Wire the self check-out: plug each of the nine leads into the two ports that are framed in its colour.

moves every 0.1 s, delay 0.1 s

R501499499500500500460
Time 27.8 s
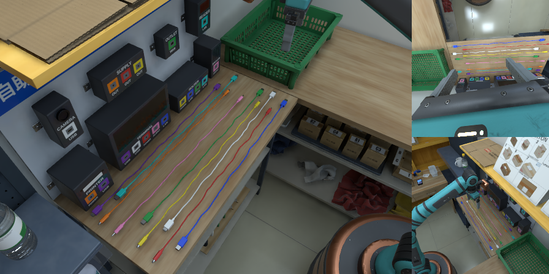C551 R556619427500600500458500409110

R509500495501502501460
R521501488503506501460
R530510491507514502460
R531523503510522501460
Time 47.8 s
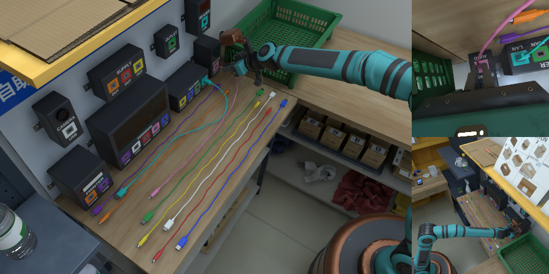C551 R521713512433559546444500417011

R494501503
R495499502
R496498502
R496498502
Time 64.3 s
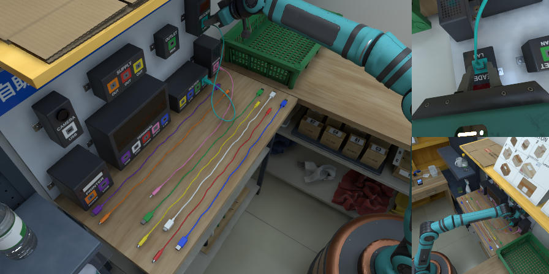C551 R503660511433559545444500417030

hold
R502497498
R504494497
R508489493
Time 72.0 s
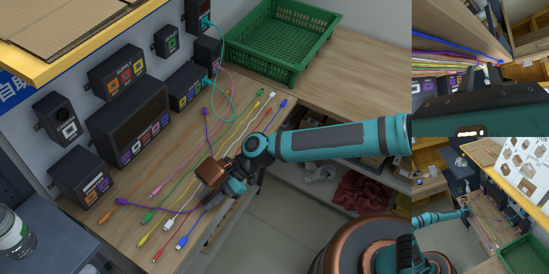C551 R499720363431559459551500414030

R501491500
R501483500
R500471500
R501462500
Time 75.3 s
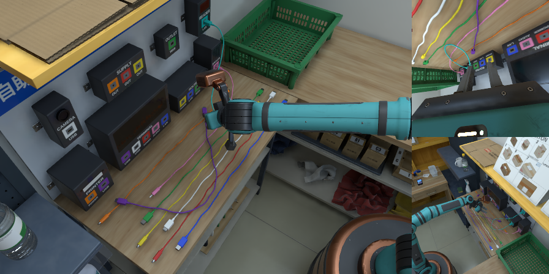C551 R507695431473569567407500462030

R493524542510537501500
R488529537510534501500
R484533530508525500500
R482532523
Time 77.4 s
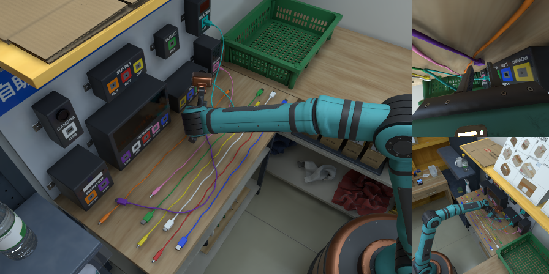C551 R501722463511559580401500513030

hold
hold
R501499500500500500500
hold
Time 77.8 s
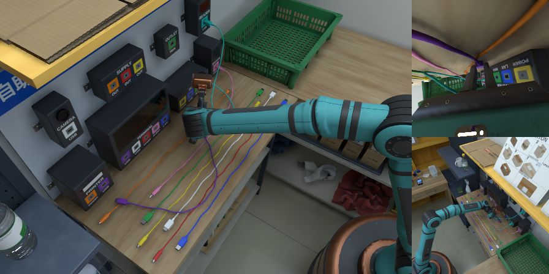C551 R501723463510558581401500513016

hold
hold
R497487489
R492475477500499501500
R484459461499493501500
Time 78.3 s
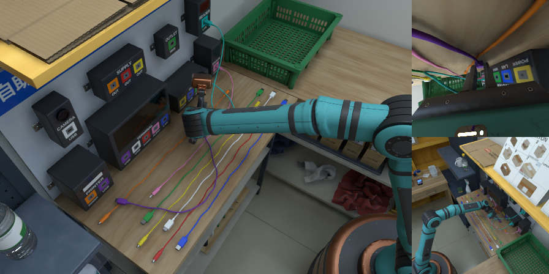C551 R501722462511559580401500513016

R477449450499486502500
R468448444498477503500
R462451440498470504500
R456460437498465503500
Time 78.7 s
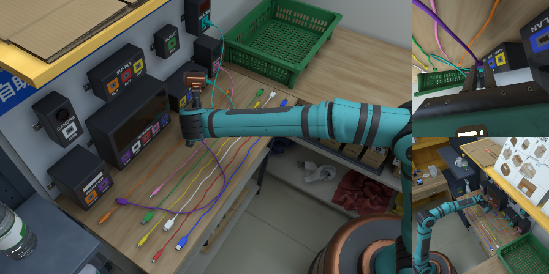C551 R493708448498560580400499498016

R453468434498463502500
R450478431499462501500
R449487430500461501500
R448496428501461500500
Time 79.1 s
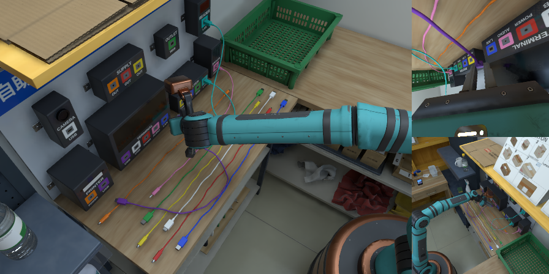C551 R481699431472561574406497466016

R447503427502461500500
R445509427502462500500
R444513431502465500500
R449516446502475501500
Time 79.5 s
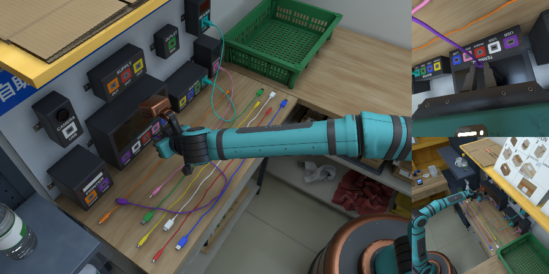C551 R464699409445560558427499432016

R458517465501485501500
R471515483
R483511495
R492505500
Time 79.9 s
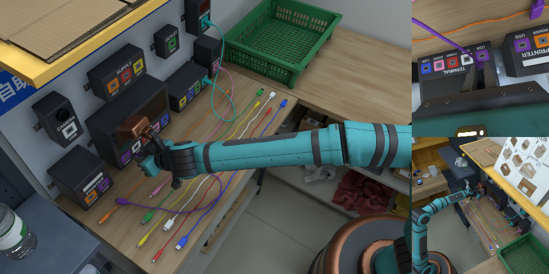C551 R449705395433559546443500418016

hold
R499500501
hold
hold
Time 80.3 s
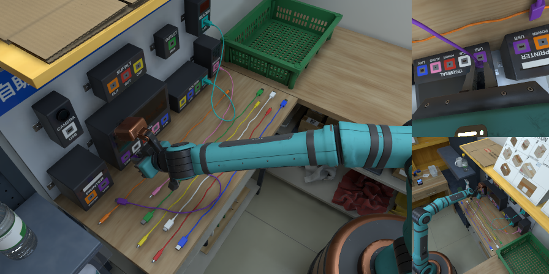C551 R448706395433559546444500417016

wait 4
R502499501
hold
hold
R497507503
R494515506
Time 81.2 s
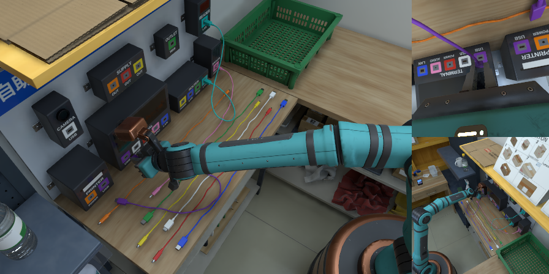C551 R448706395433559546444500417016

R491520507
R492519508
R492513507
R492508507
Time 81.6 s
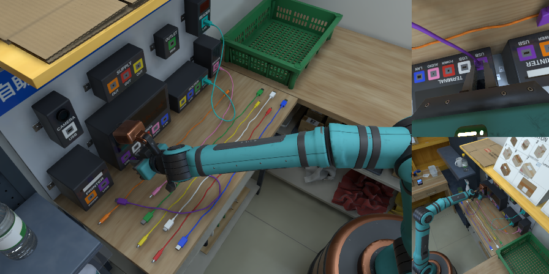C551 R445712397433559546443500418016

R492503506
R494500505
R496498504
R496498504
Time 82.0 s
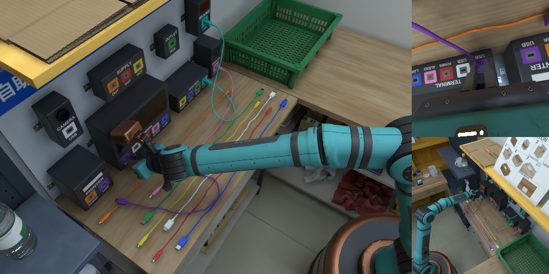C551 R442713399433559546443500418016

R496498504
hold
R497499503
hold
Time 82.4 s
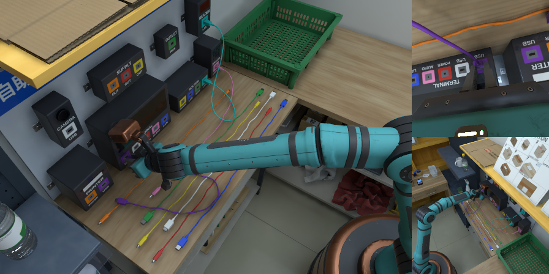C551 R441713399433559545444500417016

hold
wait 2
R498499503
R497499504
R496499505
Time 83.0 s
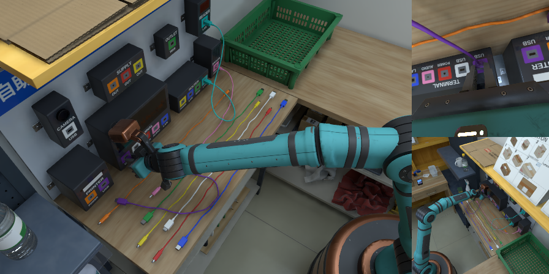C551 R441713400433559545444500417016

R495499505
R494499506
R493499506
R494499505
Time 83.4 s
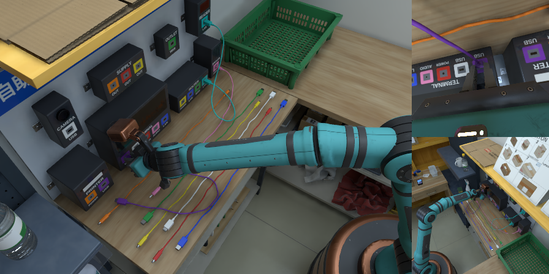C551 R440713400433559545444500417016

R495499505
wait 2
R498499503
R501499501
R502498500
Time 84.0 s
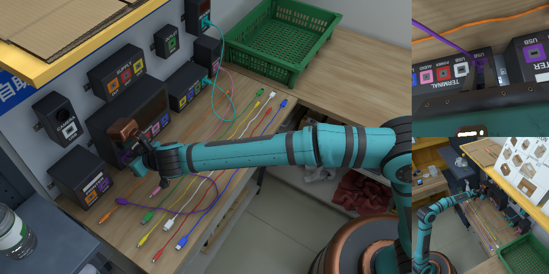C551 R440713400434560545444500417016

R502498500501500500514
R502498501500500500500
hold
hold
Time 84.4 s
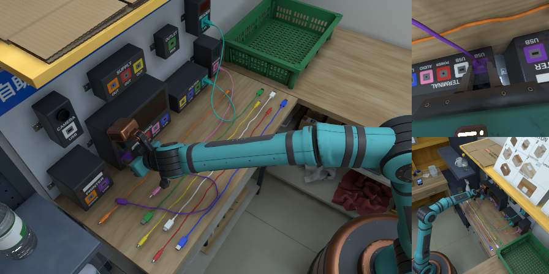C551 R440713401433559546444500417030

R502497499
R504494498
R507488496
R513476493500501500500
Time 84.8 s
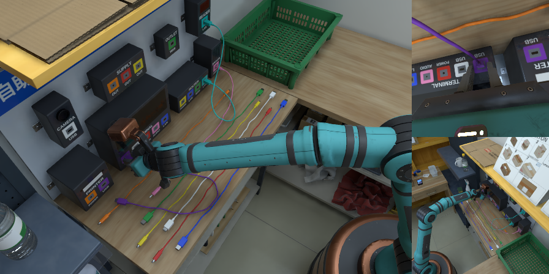C551 R440713401433559545444500417030

R520465492499504500500
R529457498498513500500
R538455508496523500491
R543462522495531500500
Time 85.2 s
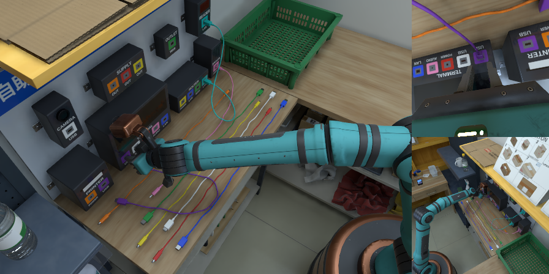C551 R445705398435559547441499419030

R545471533494535499500
R544481541495536499500
R543489545496537499500
R541494547497537499500
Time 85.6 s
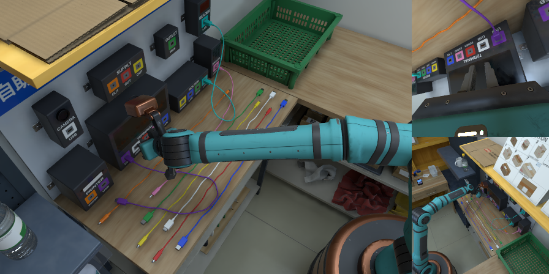C551 R458695406453563562418495443021

R540497548498537499500
R539498548499537498500
R539499547500537498500
R539500546501537498500
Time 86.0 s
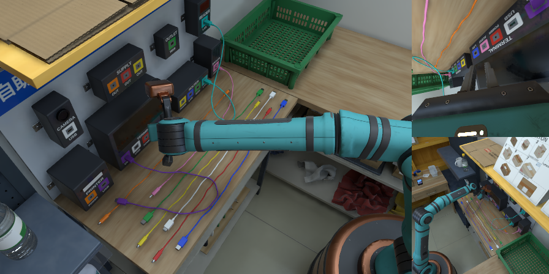C551 R470694420480565573403495478021

R538504545502537498500
R537508543503537498500
R536514541504537497500
R533523535505536495500
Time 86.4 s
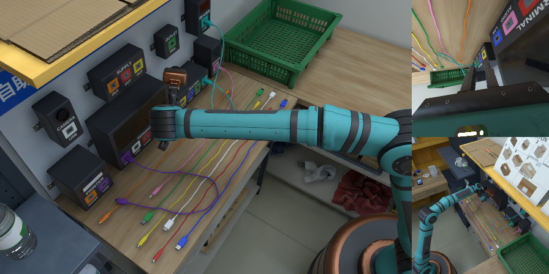C551 R481694433510565575401496516021

R528532529505534494500
R520538519504525494500
R512538512
R507530506
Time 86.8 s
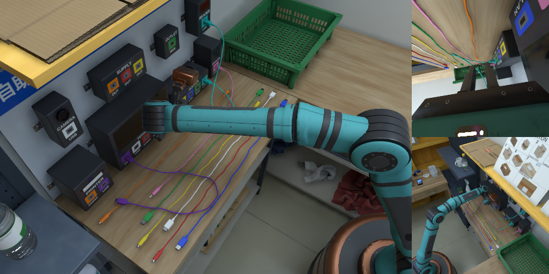C551 R490703443539561570413499549021

R503520502
R502511500
hold
hold
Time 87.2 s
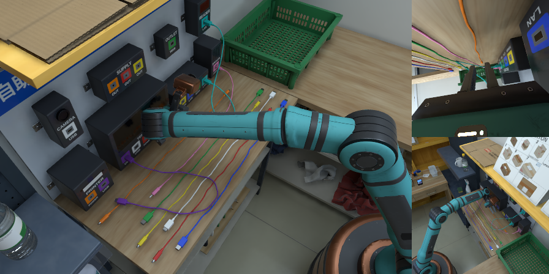C551 R491711444544559568416500554021

hold
hold
hold
R500512500
R499524501
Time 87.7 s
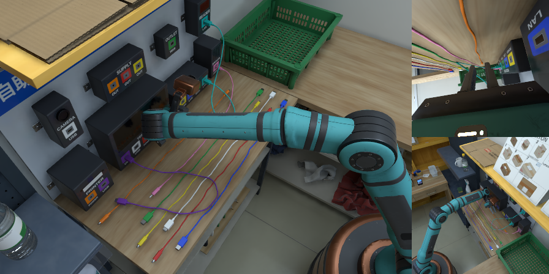C551 R491712444544559568416500554021

R499532501
R500531501
R501523500
R501515499
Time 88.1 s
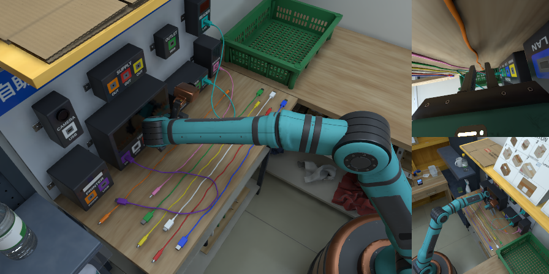C551 R491721444544559568416500554021

R501508499
R501504500500500500479
hold
R501499500
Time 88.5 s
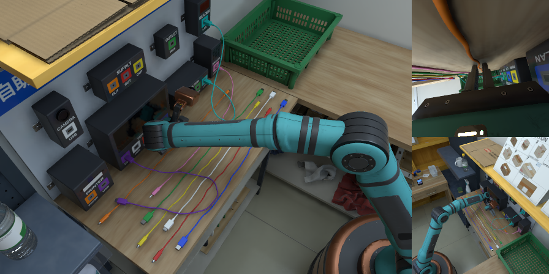C551 R491724444544559568416500554002

hold
R501497499
R499486494
R495471486500500501500
R488455473501499505500
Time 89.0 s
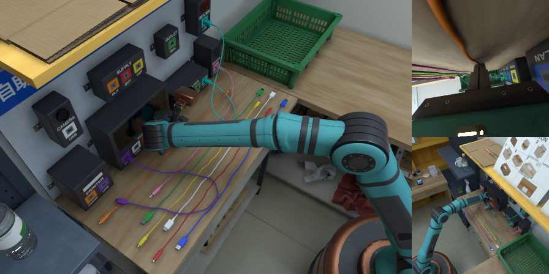C551 R491723444544559568416500554001

R481446460502498508500
R476443450503497511500
R476446444502497512500
R492457442501497509500
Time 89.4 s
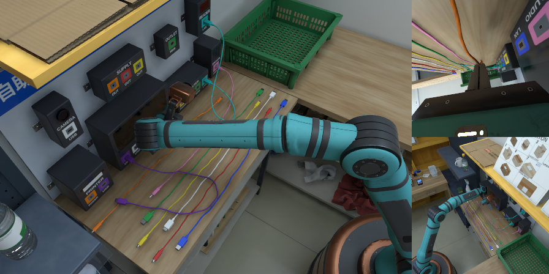C551 R485707432538560570415493552001

R515471443
R540495453499499498500
R558516466499502493500
R564537480498503489500
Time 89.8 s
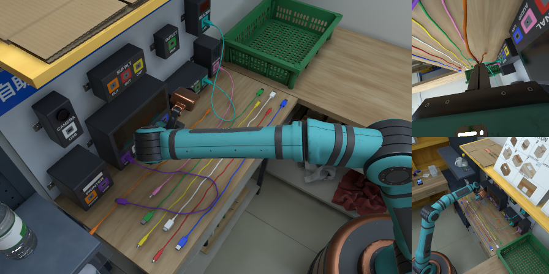C551 R489699415533562571414488550001

R562550488498505488500
R551550494
R538543497
R524530499
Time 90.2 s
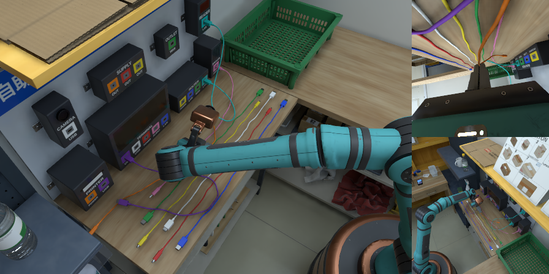C551 R506713411542559569416498553001

R514519500499501499527
R507509500
hold
hold
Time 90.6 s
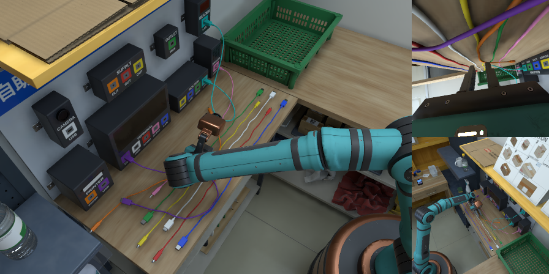C551 R511720411544558568416500554028

R501498500
R501492500
R501483500
R501471500
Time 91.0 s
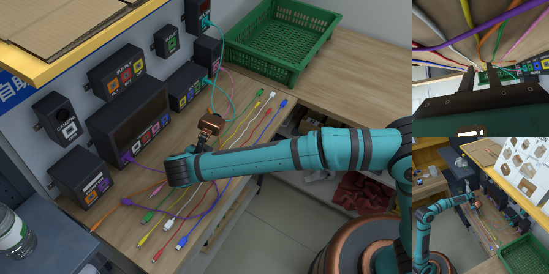C551 R511719411544559568416500554028

R501462500
R502461501
R502466501
R501478501
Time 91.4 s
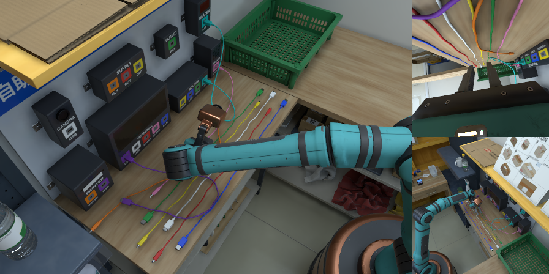C551 R511709411544559568416500554028

R501488500
hold
R501497500
hold
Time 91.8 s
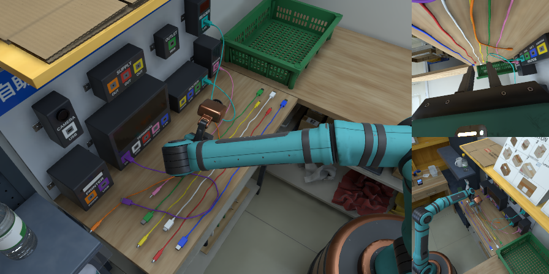C551 R511705411544559568416500554028

hold
R499489508500496502506
R497480517499492504500
R493476536499488505500
R491479554499485505500
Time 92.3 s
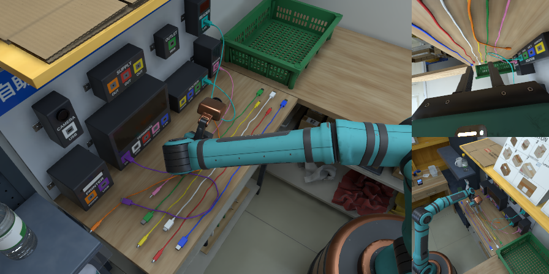C551 R510703412541559569415499552034

R488489568500483504500
R487498575501482502500
R487511573502481499500
R488523565502481496500
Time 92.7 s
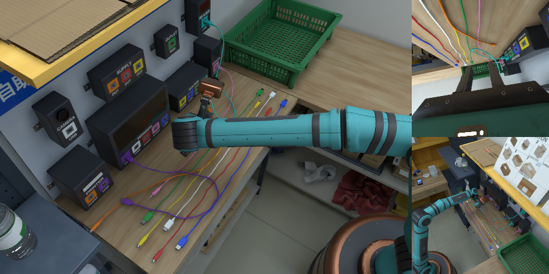C551 R507699430527562574408496538034

R492532547502485495500
R496533528502489496500
R499527512
R500518504
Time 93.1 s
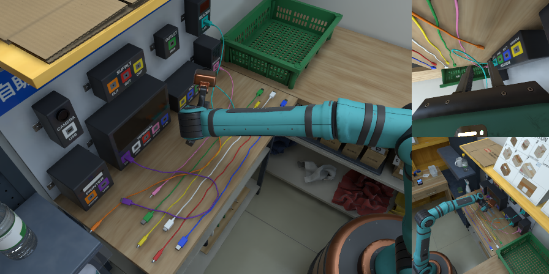C551 R504707447517559579402499522034

R500509501500499500500
hold
R501501500
hold
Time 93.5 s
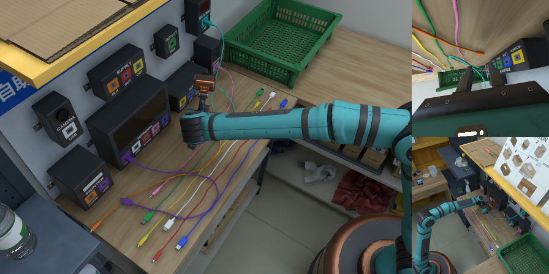C551 R503711448515559579402500519034

hold
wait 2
R500499499
hold
hold
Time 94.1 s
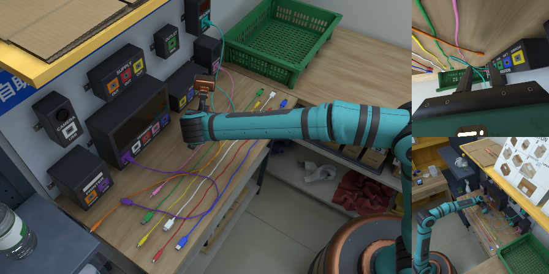C551 R503712448515559579402500519034

R501510501500501500500
R501521504
R503529513
R505529523500501500500
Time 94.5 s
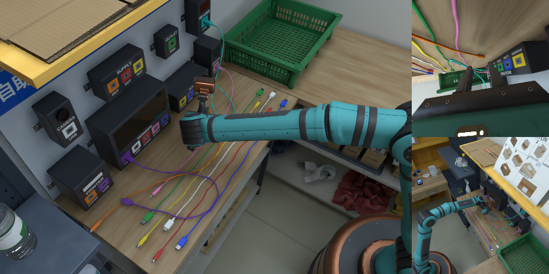C551 R503714448516559579402500520034

R507521531
R508513535
R507509531
R506506524
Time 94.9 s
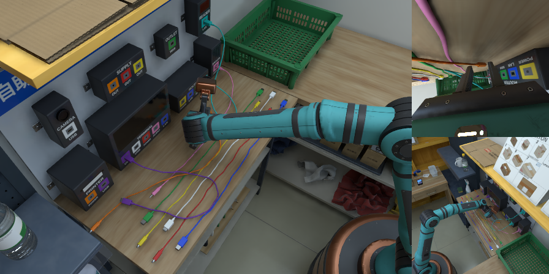C551 R505722457517559579402500521034

R504504515
R502502507500500500466
hold
R501500500
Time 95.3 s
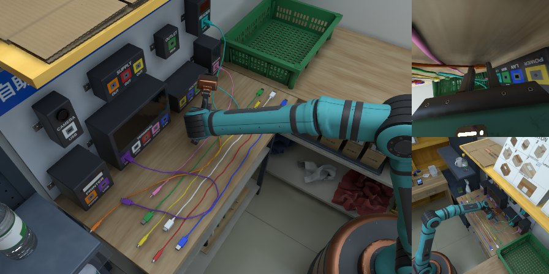C551 R506724462517559579402500521016

hold
hold
hold
R496490488
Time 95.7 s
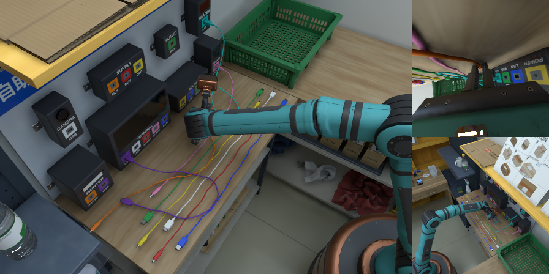C551 R506724462517559579402500521011

R491478476
R484458464500498501500
R481442460499495501500
R481429465497488502500
